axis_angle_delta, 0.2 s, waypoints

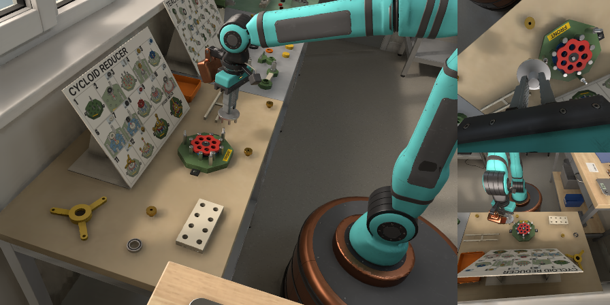R 611 -66 860, 0 -1 -100, 39 92 0, 19. Camera 461 851 1465, 11 -76 -64, -97 -23 10

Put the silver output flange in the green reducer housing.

position: 2.9 6.2 0.0; rotation: 0.30 -0.08 0.95 1.6; gripper: 0.0
